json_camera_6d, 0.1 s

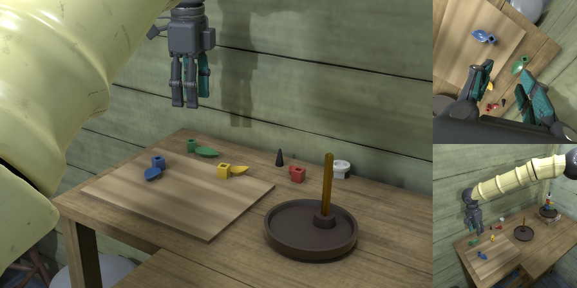R -50 -99 1080, 2 91 42, 31 -41 86, 52. Camera 1331, -2 -90 -43
{"arm": {"position": [-0.050, -0.099, 1.080], "rotation": [-0.950, -0.117, 0.290, 0.312, -0.409, 0.858], "gripper": 0.052}}

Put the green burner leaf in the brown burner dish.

{"arm": {"position": [-0.053, -0.085, 1.127], "rotation": [-0.999, 0.001, 0.043, 0.038, -0.433, 0.901], "gripper": 0.052}}
